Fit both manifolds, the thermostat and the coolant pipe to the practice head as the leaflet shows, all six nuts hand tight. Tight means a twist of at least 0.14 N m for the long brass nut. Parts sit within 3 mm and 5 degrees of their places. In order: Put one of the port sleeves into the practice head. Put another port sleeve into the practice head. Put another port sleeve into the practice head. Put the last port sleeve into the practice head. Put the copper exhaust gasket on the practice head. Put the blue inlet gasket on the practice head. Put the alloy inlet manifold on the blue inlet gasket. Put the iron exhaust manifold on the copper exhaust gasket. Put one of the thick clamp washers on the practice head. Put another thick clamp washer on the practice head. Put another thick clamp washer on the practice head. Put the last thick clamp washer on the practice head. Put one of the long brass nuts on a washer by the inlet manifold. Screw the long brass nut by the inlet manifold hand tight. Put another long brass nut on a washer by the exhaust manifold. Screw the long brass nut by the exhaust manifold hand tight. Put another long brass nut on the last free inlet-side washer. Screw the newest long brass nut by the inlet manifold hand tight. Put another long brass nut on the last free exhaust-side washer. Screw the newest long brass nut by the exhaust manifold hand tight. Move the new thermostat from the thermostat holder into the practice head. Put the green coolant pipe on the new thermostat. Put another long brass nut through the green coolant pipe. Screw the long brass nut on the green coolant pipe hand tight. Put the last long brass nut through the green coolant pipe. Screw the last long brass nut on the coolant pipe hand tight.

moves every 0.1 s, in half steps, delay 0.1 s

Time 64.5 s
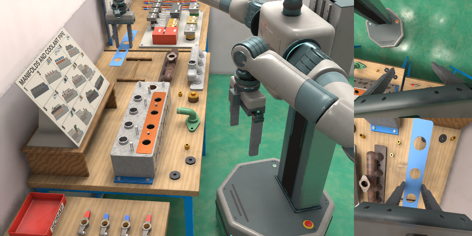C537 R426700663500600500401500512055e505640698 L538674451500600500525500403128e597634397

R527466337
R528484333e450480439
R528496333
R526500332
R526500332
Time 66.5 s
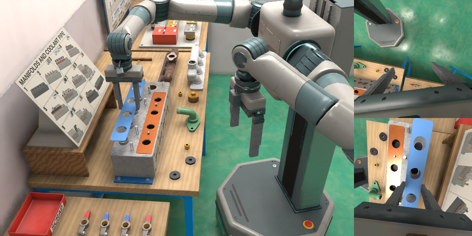C537 R445704535501600501401500512055e473634616 L538674450500600500525500403128e597634397

R501538501
R501518501499500501500
hold
hold
hold
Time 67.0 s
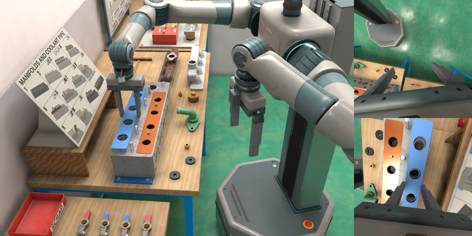C537 R445711534500600500401500512055e472638615 L538674451500600500525500403128e597634397

hold
hold
R502496504
R503496506
hold
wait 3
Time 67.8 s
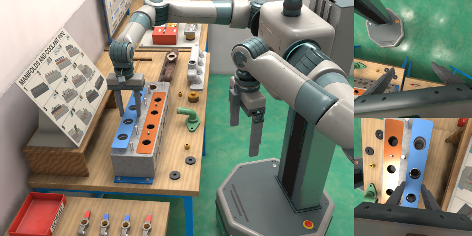C537 R445711535500600500401500512055e472638616 L538674451500600500525500403128e597634397

hold
R501500501
R501504501
R501508501
R502510504
R502510504
R502510504
R501510501
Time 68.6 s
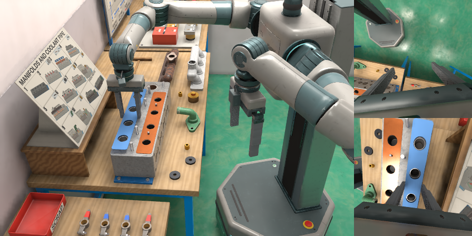C537 R445713535500600500401500512055e472639616 L538674451500600500525500403128e597634397

R501512501
R501512501
R501510501
hold
hold
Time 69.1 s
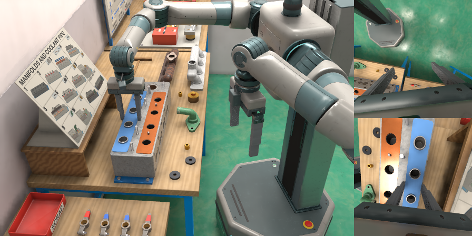C537 R445715535500600500401500512055e472641616 L538674451500600500525500403128e597634397

R503502503500500500515
R503502503500500500509
R502498504
R505468507
R509438519
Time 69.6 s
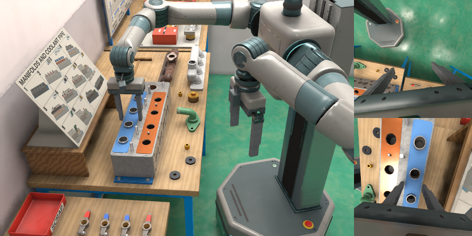C537 R445715535500600500401500512064e472641616 L538674451500600500525500403128e597634397

R528420555
R548428598
R564452634
R572474652
R577488659e533488660
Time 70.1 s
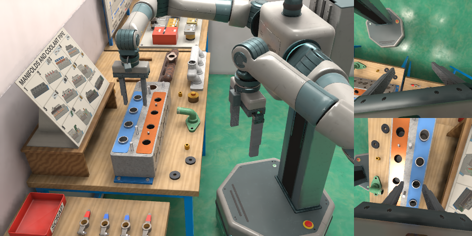C537 R451703548499600500401499512064e473633631 L538674451500600500525500403128e597634397

R578492661501498499508
R580494662
R581496663
R580496665
R578498663
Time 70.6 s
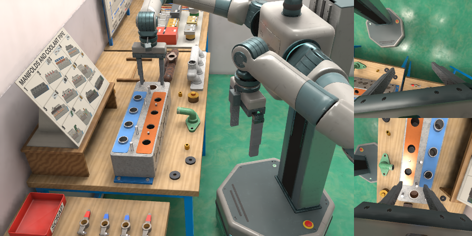C537 R466701580499600499401499511072e482632664 L538674451500600500525500403128e597634397

R580498662e599512650
R580496662e613514646
R580496662e627520643
R580496662e639528635
R580498662e653536629
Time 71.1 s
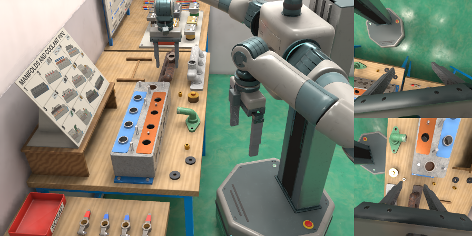C537 R481701613499600499401499511072e503635696 L538674451500600500525500403128e597634397

R580496662
R580496662
R580496662
R581496661
R579502656
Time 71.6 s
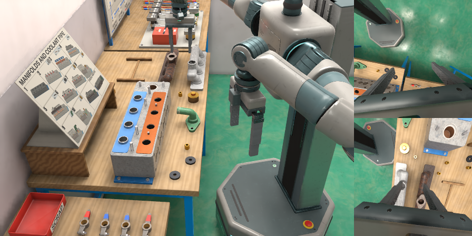C537 R497700646499600499401499511072e538644720 L538674451500600500525500403128e597634397

R567528634e669558535
R553558605e634550519
R533572565
R518568533
R508546512
